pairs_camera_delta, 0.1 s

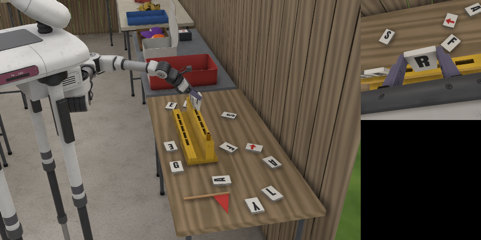R 86 -124 1924, 75 51 42, 20 43 -88, 55. Base. Camera 1120, -2 -86 -51

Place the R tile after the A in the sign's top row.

position x=-7 y=-16 z=+42 rotation rx=+7.1 ry=+4.3 rz=-6.1 grip=-10
